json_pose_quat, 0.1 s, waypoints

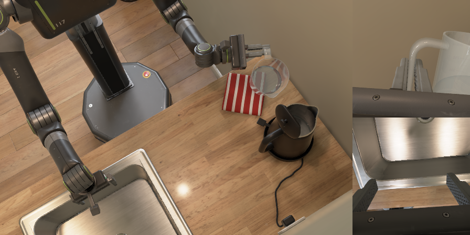R 641 -234 189, 0 0 -100, 0 -100 0, 110. L 533 486 267, 45 89 -1, 86 -44 -26, 10. Camera 1033 -22 1508, -34 10 -94, 50 86 -9
{"right": {"position": [0.641, -0.234, 0.189], "rotation": [0.001, 1.000, 0.000, -0.001], "gripper": 0.110}, "left": {"position": [0.533, 0.486, 0.267], "rotation": [0.444, -0.649, -0.291, -0.545], "gripper": 0.010}}

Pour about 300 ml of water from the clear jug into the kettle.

{"right": {"position": [0.641, -0.235, 0.188], "rotation": [0.000, 1.000, 0.000, 0.000]}, "left": {"position": [0.543, 0.499, 0.281], "rotation": [0.479, -0.642, -0.299, -0.519], "gripper": 0.000}}
